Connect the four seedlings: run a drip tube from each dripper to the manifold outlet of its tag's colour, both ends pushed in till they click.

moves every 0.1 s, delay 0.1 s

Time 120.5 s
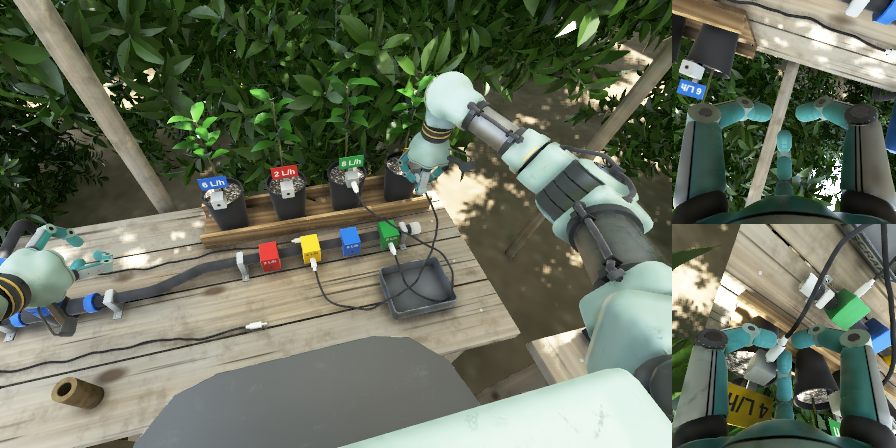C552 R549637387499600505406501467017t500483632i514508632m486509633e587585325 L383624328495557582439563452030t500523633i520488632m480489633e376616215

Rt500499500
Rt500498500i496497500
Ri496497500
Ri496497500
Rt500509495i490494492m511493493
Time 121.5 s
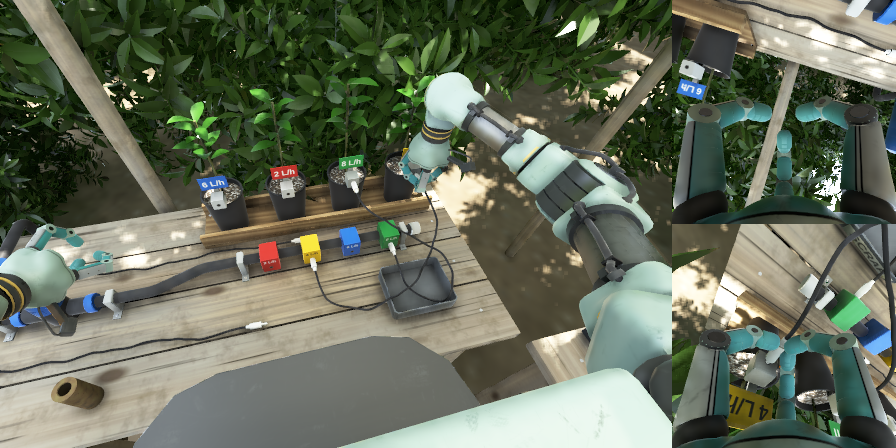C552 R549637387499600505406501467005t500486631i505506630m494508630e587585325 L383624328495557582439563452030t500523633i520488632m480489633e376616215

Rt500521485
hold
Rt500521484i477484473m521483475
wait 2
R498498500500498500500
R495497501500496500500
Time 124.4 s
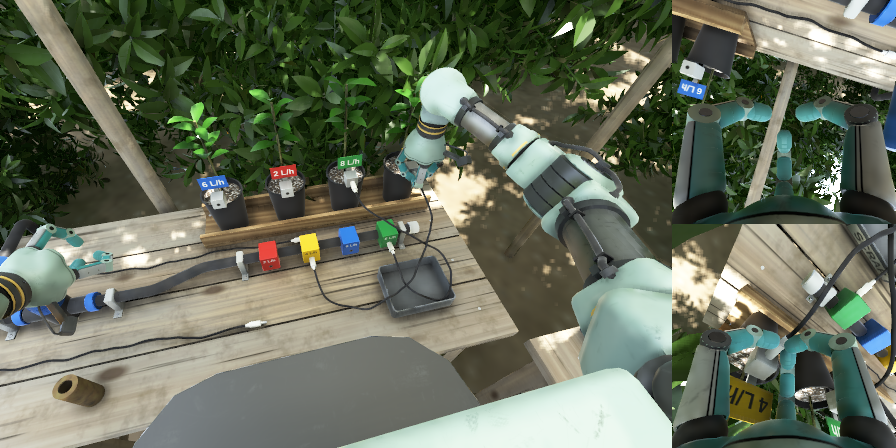C552 R547636390499600505407501462006t500485632i506506631m495509631e583584328 L381624328494559581439562450030t500523633i520488632m480489633e375615216

R500492494t500490502i516506502 L478498480490492497500e485480493
R503484488t500493501m490503503 L476496475489490497500e484477493
R506469481t500498500i504502501 L475496472488489497500
R504458476500501500500t500501499 L474496471487489497500
R494457469501507500500i499499500 L472497472487489497500
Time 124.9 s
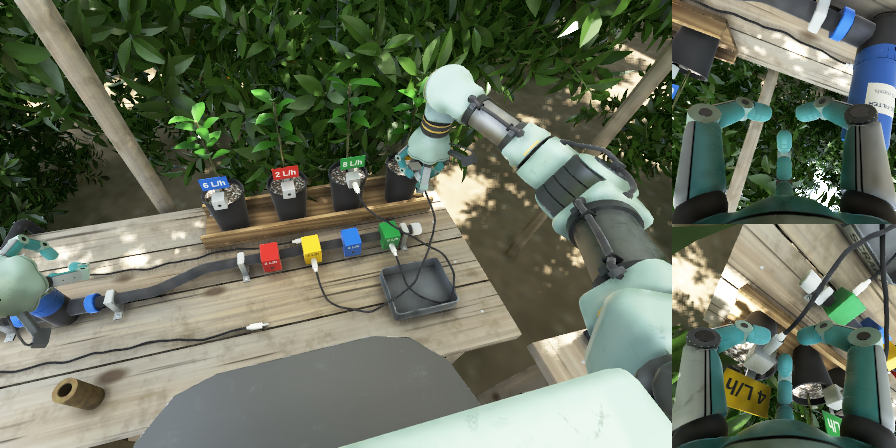C552 R549632386499600505407501462032t500475633i521512633m480512633e590581325 L373624318488569571449557436030t500523633i520488632m480489633e369606211

R481464464501514500500 L471498474487489496500
R467480462501520499500 L469498475487488496500e483468496
R459494463501524499500i499500500 L469498475487488496500e484469497
R454504464501525499500 L468499475487488497500e485468497
R453509465501526499500 L468500475486489497500e486469499
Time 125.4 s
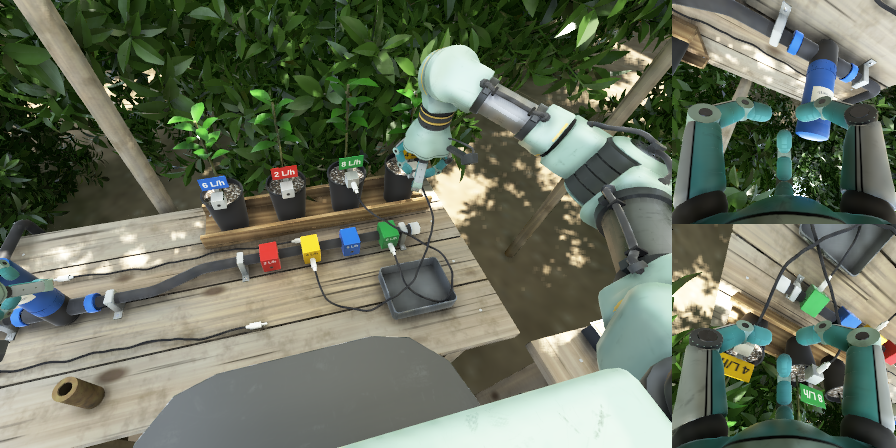C552 R540622374502600507402503482031t500477632i520511633m480512633e592575326 L362624309482581556462547420030t500523633i520488632m480489633e363594208

R453510465502527499500 L467501476486489497500
R453510466502527499500 L466501477486489496500
R452510466502527499500 L464502479487488496500
R451511466502527500500 L462502480487488497500
R450511465502527499500 L460504481487488497500e494485511
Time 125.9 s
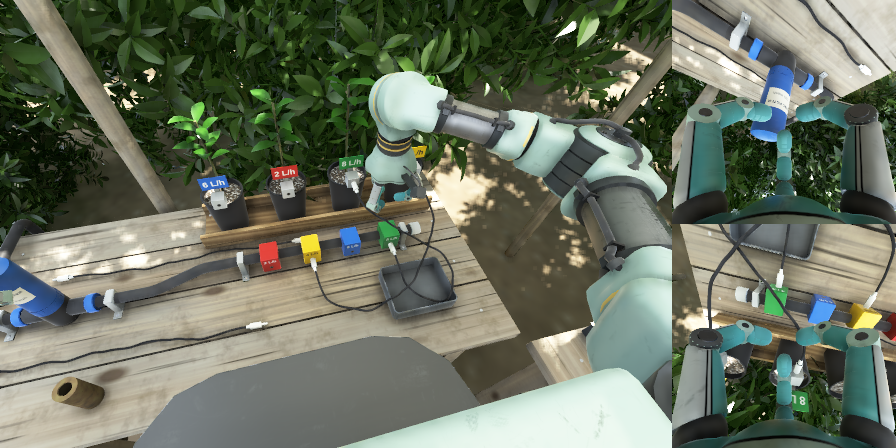C552 R521626361506599508401504516030t500477633i520511633m480512633e582573331 L349625300479590537477533408030t500523633i520488632m480489633e358582208

R449512463502527499500 L459505482487488497500
R447512462502527499500e448497514 L457506483487489497500
R445513461502527499500e444499512 L455508485487489497500
R443513460502527500500e439499510 L453509487487489497500
R442513459502527500500e435499507 L453510488487489497500
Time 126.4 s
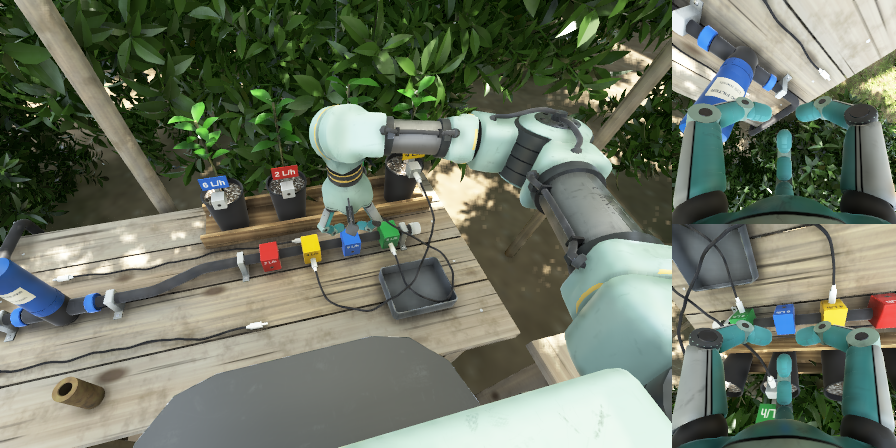C552 R503631349510599508411505546030t500477633i520511633m480512633e568571335 L334628294479596520491518402030t500523633i520488632m480489633e357580212

R440513458502527499500e430500503 L454512489488489497500
R439514457502526499500 L456516490488490497500
R439514456502525499500 L463523491490491498500
R439514456502524500500 L471530493492493498500
R439514456502524500500 L482535495494495499500
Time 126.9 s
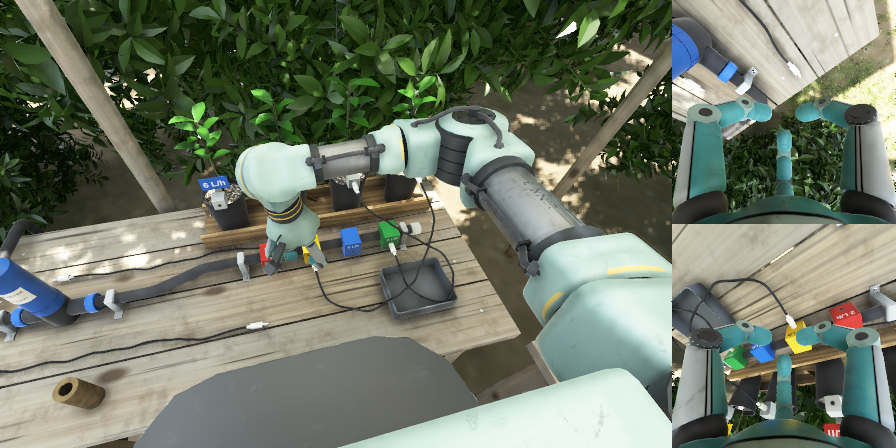C552 R478637332515599507435504576030t500477633i520511633m480512633e537571336 L315635289483598500507501400030t500523633i520488632m480489633e359586228

R440514457502523500500e427506480 L491536496
R444518460502522500500e432512476 L497534498
R451522465502519500500 L500531498
R466528475501514500500 L501526498
R480531485 L502521499
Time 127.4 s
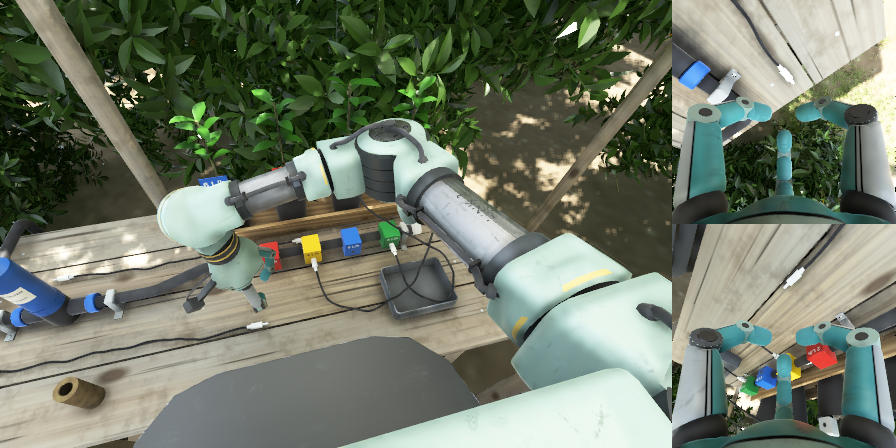C552 R458643318517598505458503591030t500477633i520511633m480512633e516573330 L311648288484599496510497401030t500523633i520488632m480489633e362590233

R492529492 L503515499
R498523496 L503509500
R501514499 L503505499
R501507499
L501500498
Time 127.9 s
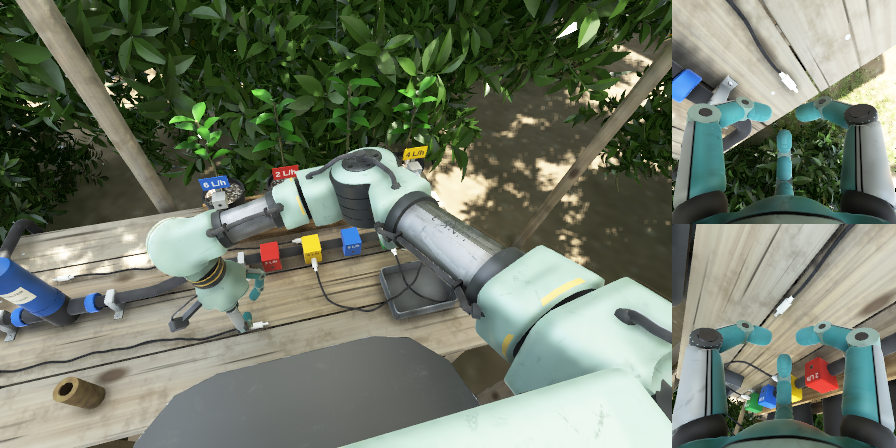C552 R453654314517598504464503593030t500477633i520511633m480512633e510580325 L311654288483598496510497401030t500523633i520488632m480489633e363593233

R501500499
hold
L502498499
hold
hold
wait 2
